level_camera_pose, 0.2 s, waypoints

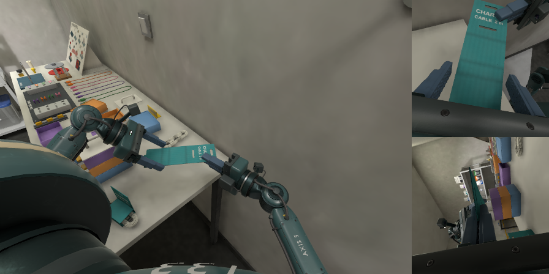R 2 416 378, -79 -1 62, -1 100 1, 1. L -134 409 386, 73 67 8, 10 0 -99, 84. Base. Head 31 41. Camera 565, 0 66 75, 100 0 0
R500604344421499562499600501001 L466602347573567508510500401084 B500500500 E500500

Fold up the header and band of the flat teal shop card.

R500604345422500562500600501000 L461603346574567508510500401084 B499500500 E496499
